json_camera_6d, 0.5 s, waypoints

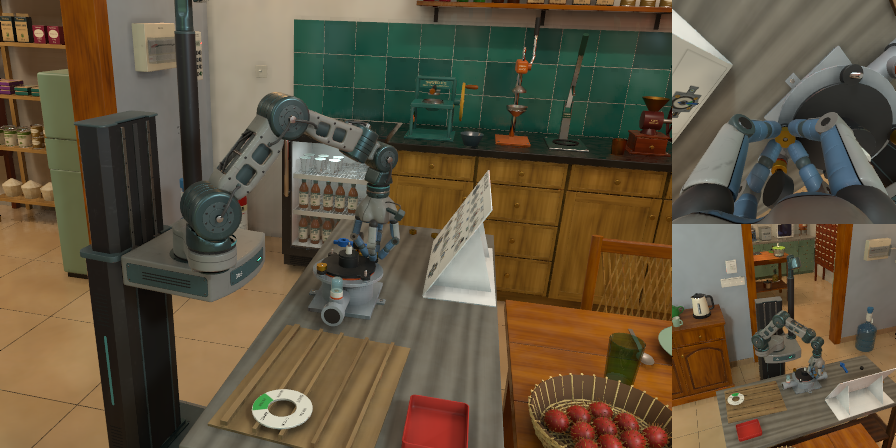R 102 75 1540, -3 94 34, -97 -11 21, 20, tips 0 -18 157, 21 0 157, 0 20 157, -18 0 156. Base. Camera 705, 3 -94 -34
{"arm": {"position": [0.102, 0.075, 1.540], "rotation": [-0.230, 0.324, -0.918, -0.973, -0.107, 0.206], "gripper": 0.020, "thumb": [0.000, -0.018, 0.157], "index": [0.021, 0.000, 0.157], "middle": [0.000, 0.020, 0.157], "ring": [-0.018, 0.000, 0.156]}, "base": [0.000, 0.000, 0.000]}

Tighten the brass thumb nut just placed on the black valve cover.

{"arm": {"position": [0.101, 0.075, 1.540], "rotation": [-0.984, 0.033, -0.176, -0.177, -0.337, 0.925], "gripper": 0.004, "thumb": [0.000, 0.006, 0.143], "index": [-0.014, 0.000, 0.134], "middle": [0.000, -0.015, 0.134], "ring": [0.014, 0.000, 0.134]}, "base": [0.000, 0.000, 0.000]}
